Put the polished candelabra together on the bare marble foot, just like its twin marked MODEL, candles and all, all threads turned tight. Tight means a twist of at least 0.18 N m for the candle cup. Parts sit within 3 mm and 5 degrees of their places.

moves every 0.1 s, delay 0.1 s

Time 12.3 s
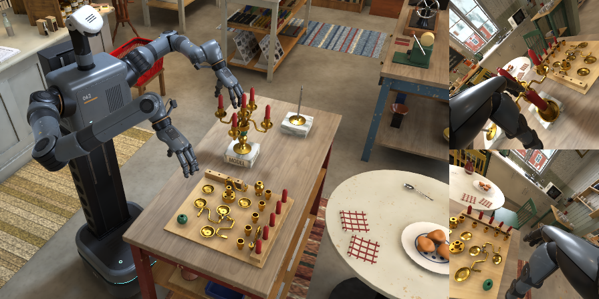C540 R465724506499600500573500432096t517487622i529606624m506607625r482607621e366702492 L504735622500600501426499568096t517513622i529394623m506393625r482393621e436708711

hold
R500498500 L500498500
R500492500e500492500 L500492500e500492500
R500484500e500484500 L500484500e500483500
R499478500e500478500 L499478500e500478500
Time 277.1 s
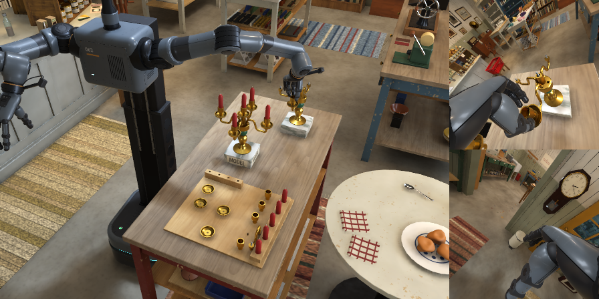C540 R334697509499600501464500407096t517487622i529606623m506607625r482607621e285674595 L581738636508599492522491403036t518479623i526427625m506427625r487459561e504652589

L497457489500494500500r500500504
L494454476500489500500
L490459462501484501500r500500502
L487469450500479501500
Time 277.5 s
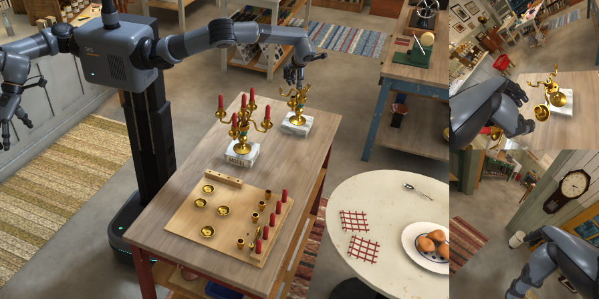C540 R334697509499600501464500407096t517487622i529606623m506607625r482607621e284674595 L579719629509599493534491406038t517480623i526426625m506426625r487460566e499645586

L486480443500476501500
L486490440500474502500
L486496440500472502500
L486499440500471502500
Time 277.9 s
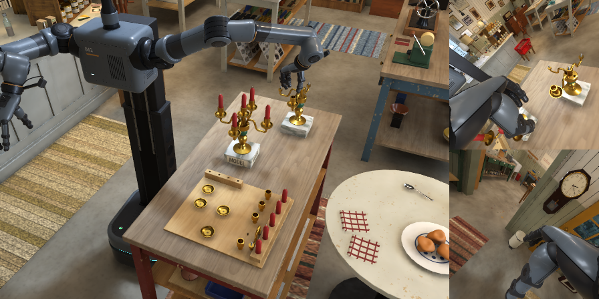C540 R334697509499600501464500407096t517487622i529606623m506607625r482607621e284674595 L572711605510599497565491425038t517481623i526426625m506426625r487460567e496642583

L485501439499471502500
L484501438499472502500
L484501438499471501500
L484501439499471501500
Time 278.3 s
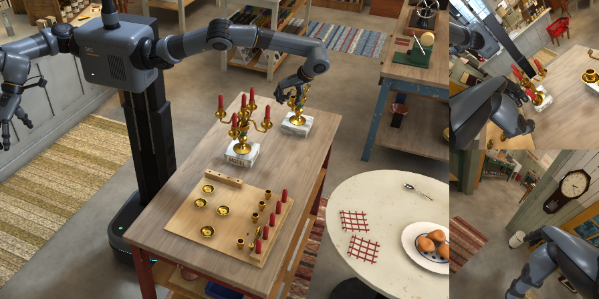C540 R334697509499600501464500407096t517487622i529606623m506607625r482607621e284674595 L564711578509600500591492459038t517481623i526426625m506426625r487460567e498645583

L485500440499472502500
L485500439498472501500
L485501439498471501500
L485500439498471501500
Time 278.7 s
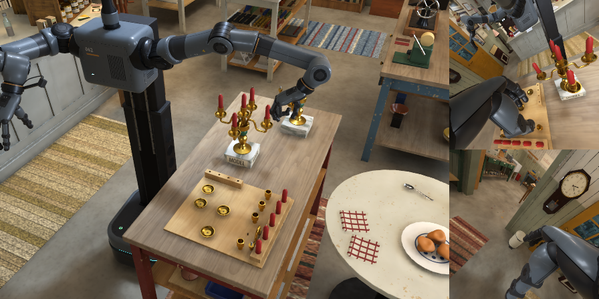C540 R334697509499600501464500407096t517487622i529606623m506607625r482607621e284674595 L557711552507600502600493502038t517481623i526426625m506426625r487460567e501649584

L485500439498471501500
L485500439498471501500
L485500438498471501500e498503494
L486501438498471501500
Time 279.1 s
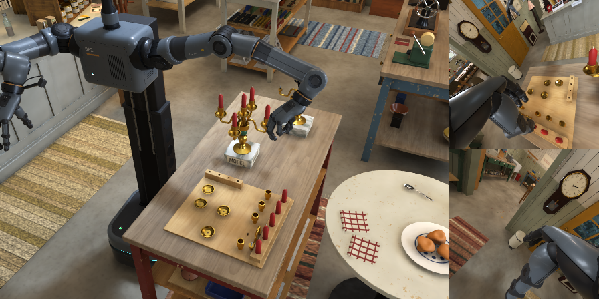C540 R334697509499600501464500407096t517487622i529606623m506607625r482607621e284674595 L549711526504600502590495544038t517481623i526426625m506426625r487460567e502651583

L488503446498474501500
L491506459497479500500
L493509468498484500500
L493509471499486500500e510519506
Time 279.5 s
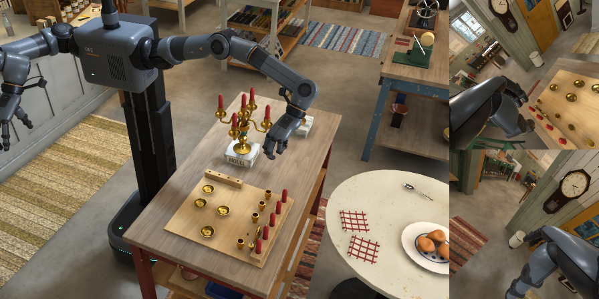C540 R334697509499600501464500407096t517487622i529606623m506607625r482607621e284674595 L543713506502600502569497572038t517481623i526426625m506426625r487460567e501652581

L495513471498484500500e515529510
L495523466498481500500e510529505
L496531466498479499500e506523499
L490543464498475500500e504520498
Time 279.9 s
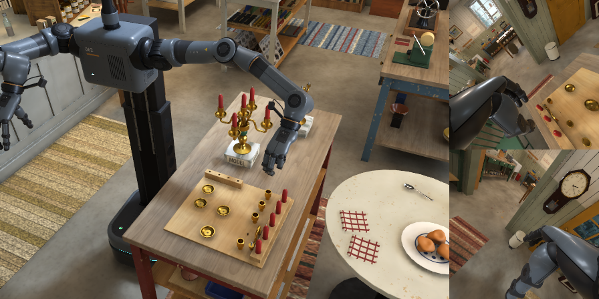C540 R334697509499600501464500407096t517487622i529606623m506607625r482607621e284674595 L541720494502600501549498587038t517481623i526426625m506426625r487460567e505662584

L492553472498473500500
L496557483498475499500
L499558491498478499500
L501554496499483500500
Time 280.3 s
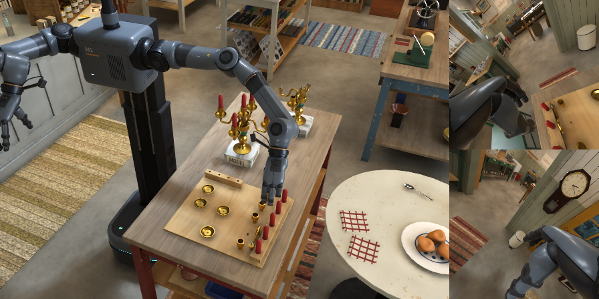C540 R334697509499600501464500407096t517487622i529606623m506607625r482607621e284674595 L538742483501600500514500599038t517481623i526426625m506426625r487460567e507670583

L500548499499488500500
L500540500499492499500
L500533501499495499500
L500523500
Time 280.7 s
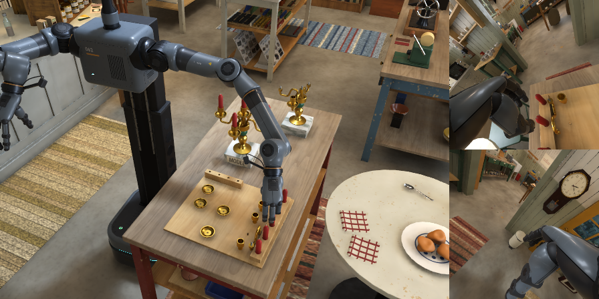C540 R334697509499600501464500407096t517487622i529606623m506607625r482607621e284674595 L538762482501600499497501600038t517481623i526426625m506426625r487460567e507681582

L500516501500499500500
L500509501
hold
L500500500
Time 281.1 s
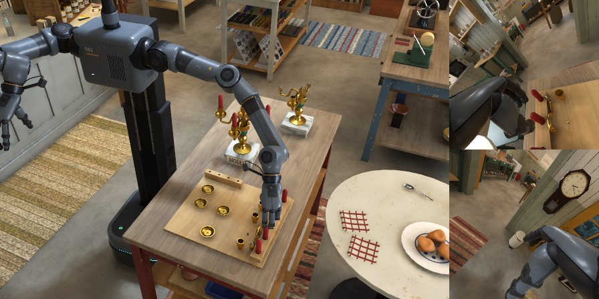C540 R334697509499600501464500407096t517487622i529606623m506607625r482607621e284674595 L538768483501600499496501600038t517481623i526426625m506426625r487460567e506687581

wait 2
L501505500
L502511499
L501517499
L501521500500499500500
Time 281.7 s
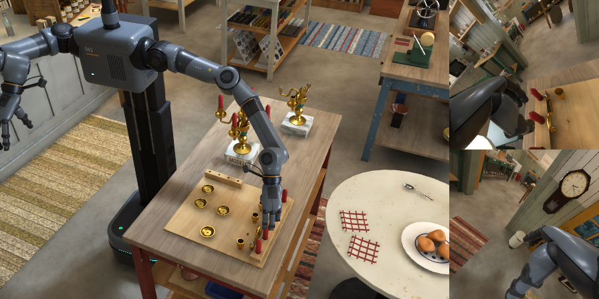C540 R334697509499600501464500407096t517487622i529606623m506607625r482607621e284674595 L539770482501600499496501600038t517481623i526426625m506426625r487460567e505689580

L500521500
L500518500
L500513500
L500508500
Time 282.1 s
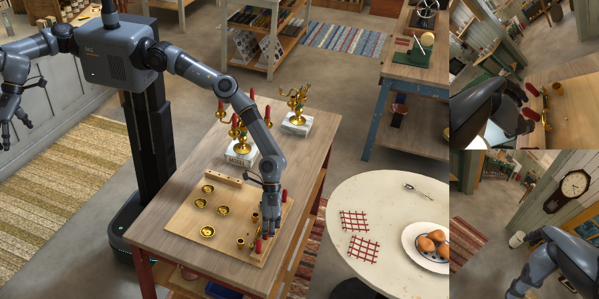C540 R334697509499600501464500407096t517487622i529606623m506607625r482607621e284674595 L539779482501600499495501600038t517481623i526426625m506426625r487460567e503697578

L500503500
hold
hold
hold
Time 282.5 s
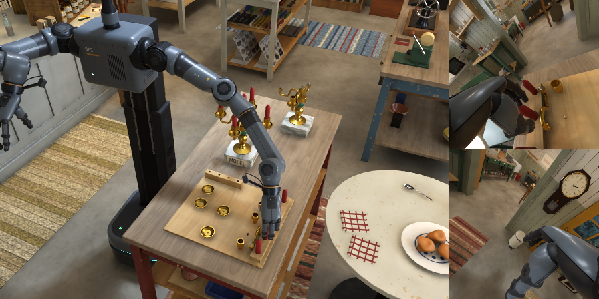C540 R334697509499600501464500407096t517487622i529606623m506607625r482607621e284674595 L539781482501600499495501600038t517481623i526426625m506426625r487460567e502699578

Lt500496500i500505500m500505500
hold
Lt500496500m500506500
Lt500497500i500505500m500506500
Lt500497500i500505500m500506500
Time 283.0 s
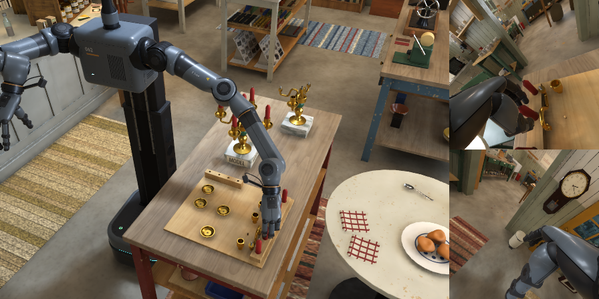C540 R334697509499600501464500407096t517487622i529606623m506607625r482607621e284674595 L539781482501600499495501600029t517477623i526431625m506432625r487460567e502699578

Lt500497500m500506500
Lt500497500i500505500m500506500
Lt500497500i500505500m500506499
Lt500496500i500505500m500506499
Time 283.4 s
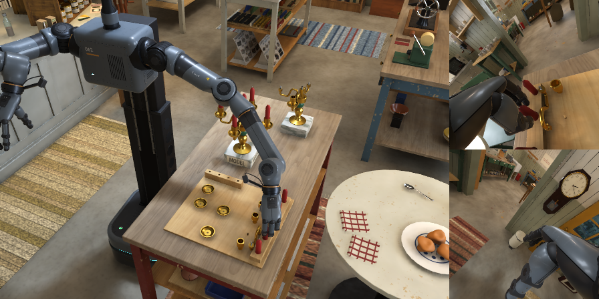C540 R334697509499600501464500407096t517487622i529606623m506607625r482607621e284674595 L539781482501600499495501600019t517473623i525437625m506439625r487460567e502699578

Li500505500m500505500
Lt500501500i500505500m500505500
Lt500498500i500501500m500501500
Lt500492498i500502499m500502498r500500499
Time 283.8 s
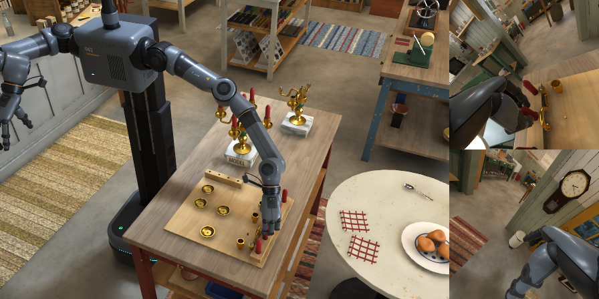C540 R334697509499600501464500407096t517487622i529606623m506607625r482607621e284674595 L539781482501600499495501600014t517473624i525442625m506444625r487460567e502699578

Lt501486496i500503498m500503497r500500497
L500497500t501486496i500505498m500505497
L499489501t501487497i499507498m500506498r500500497
L498478501500501499500m500507497r500500497
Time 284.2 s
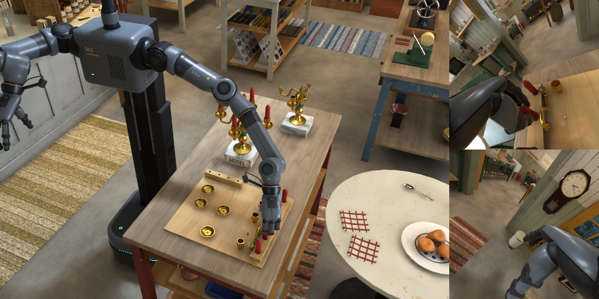C540 R334697509499600501464500407096t517487622i529606623m506607625r482607621e284674595 L539780482501600499495501600012t517470623i525440625m506443624r487460564e502699578

L497467501500502499500r500500497
L492459501500507500500i499509497m500505498r500500497
L484453501500515501500
L478449501500521501500m500502499r500500497
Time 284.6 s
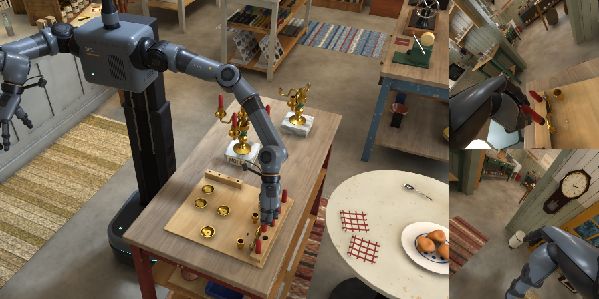C540 R334697509499600501464500407096t517487622i529606623m506607625r482607621e284674595 L536765483502600499503501600010t517469623i525440625m506447623r487460561e506686581

L475447502500524500500
L473447502501526500500
L471448503501526501500r500499499
L471448503500526501500
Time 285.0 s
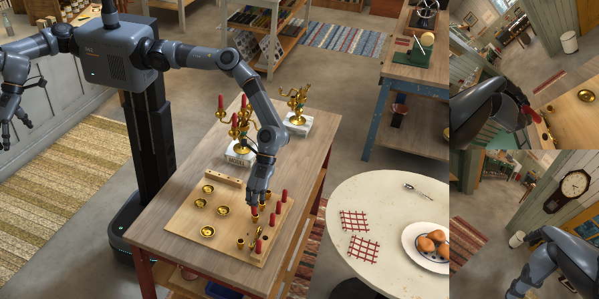C540 R334697509499600501464500407096t517487622i529606623m506607625r482607621e285674595 L525743483502600498539500592009t516469623i525439625m506447623r487460558e507671584

L470448503500526501500
L471450503501524501500t502489497i499510496r500499499
L474455503501522501500
L478461503500519500500m500500501r500499499
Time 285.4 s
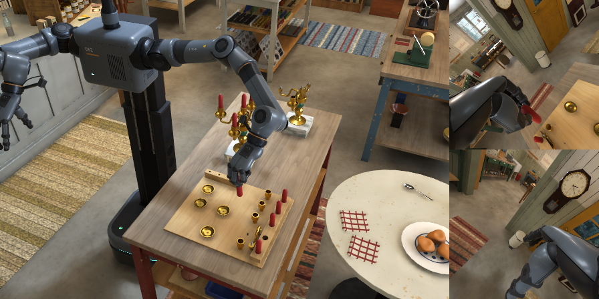C540 R334697509499600501464500407096t517487622i529606623m506607625r482607621e284674595 L512721484502600498569500572009t516469623i525440625m506447623r487458557e504659582

L481466503500514500500
L484472503501509501500
L487478502501505501500
L492486501500503501500
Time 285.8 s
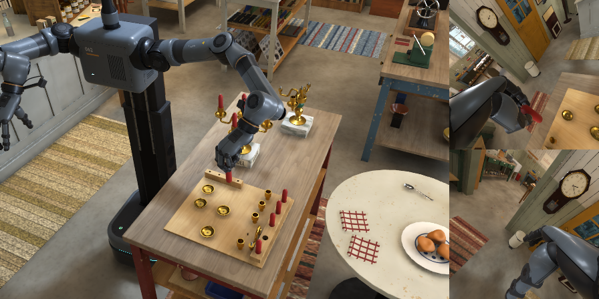C540 R334697509499600501464500407096t517487622i529606623m506607625r482607621e284674595 L504708485501600498582500558010t516469623i525440625m506447624r486458556e503656581

L497493501
hold
hold
Lt503488497
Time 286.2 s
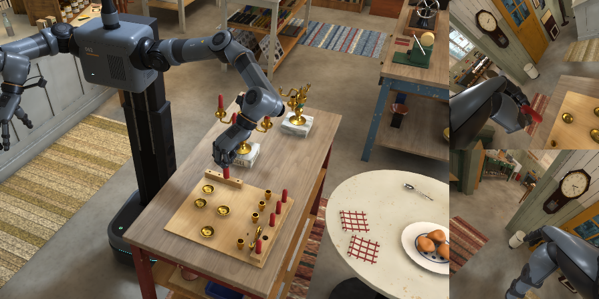C540 R334697509499600501464500407096t517487622i529606623m506607625r482607621e284674595 L502705486501600498583500556010t516469623i525440625m506447624r486458556e502655581

B497500495
B488500481
R499499502 L499499501 B477501461
L499498504t502491498i499510497m500499500 B470502444
